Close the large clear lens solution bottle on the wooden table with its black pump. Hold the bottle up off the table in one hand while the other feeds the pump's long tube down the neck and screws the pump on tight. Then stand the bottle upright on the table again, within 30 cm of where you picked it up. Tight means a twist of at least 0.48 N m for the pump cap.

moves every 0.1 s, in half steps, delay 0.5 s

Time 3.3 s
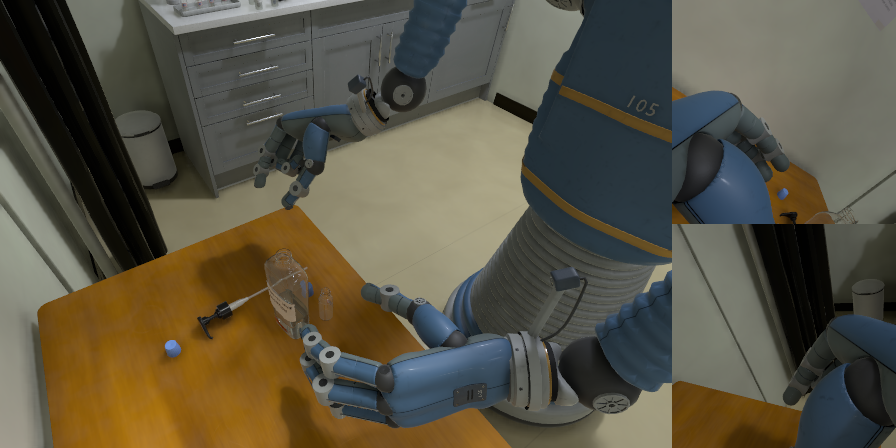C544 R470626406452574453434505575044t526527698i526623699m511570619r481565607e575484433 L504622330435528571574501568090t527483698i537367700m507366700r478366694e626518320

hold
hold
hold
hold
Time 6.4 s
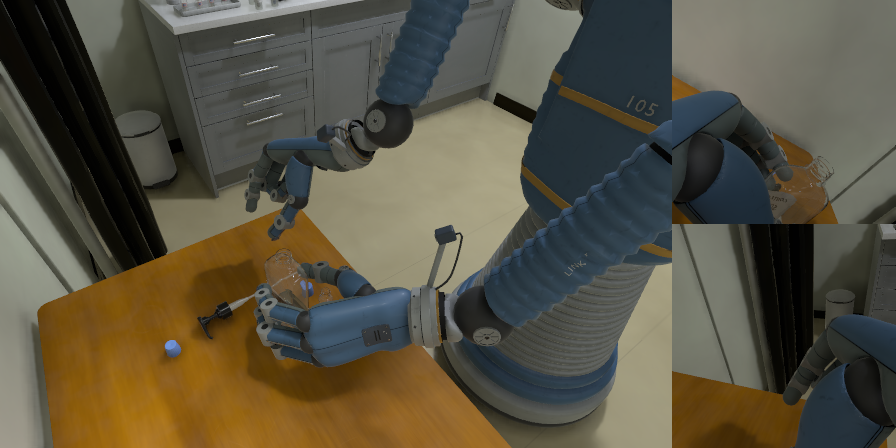C544 R466633397454582466440500580044t526527698i526623699m511570619r481565607e568492433 L482634353437534570574500567058t526467698i537383699m507383699r478381694e614530337

hold
Lt500495500i500504500m500505500r500505500
hold
Li500504500m500505500r500505500
Lt500497500i500504500m500505500r500505500
Lt500497500i500504500m500505500r500505500
Lt500497500i500504500m500505500r500505500
Lt500501500i500504500m500505500r500505500
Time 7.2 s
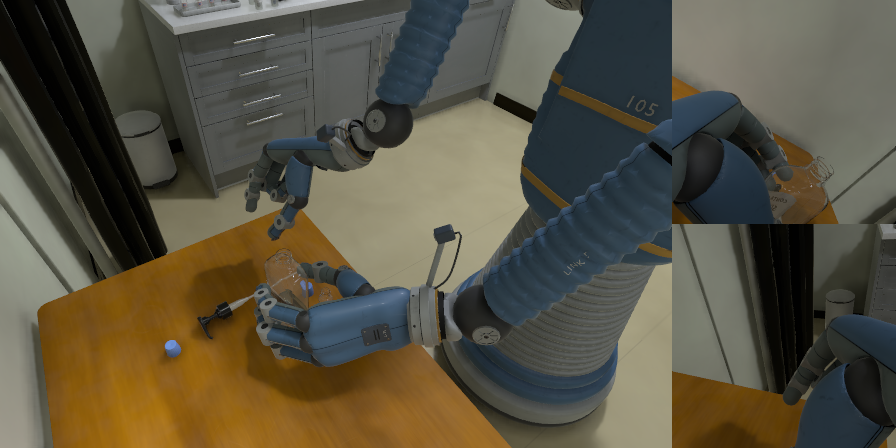C544 R466633397454582466441500580044t526527698i526623699m511570619r481565607e568492433 L482634353437534570574500567052t526464698i537385699m507386699r478385694e614529337

Li500504500m500499500r500505500
Li500504500r500505500
Lt500499500i500499500m500501500
Lt501489498i500503499m500505499r500501500
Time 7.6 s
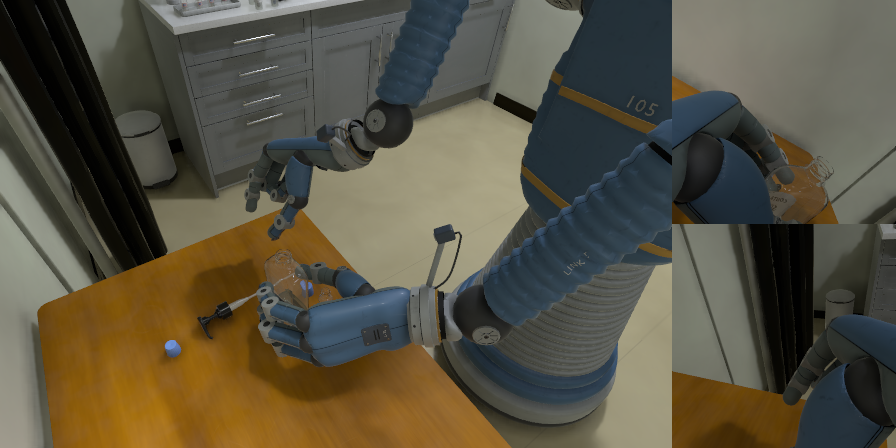C544 R466633397454582466441500580044t526527698i526623699m511570619r481565607e568492433 L482634353437534570574500567044t527461698i537390699m507392700r478391694e614529337

Lt501480496i500508498m500507498r500503499
Lt502474494i500512497m500507498r500504499
Lt501477495i500513497
Lt501477495i500514497m500508498r500504499
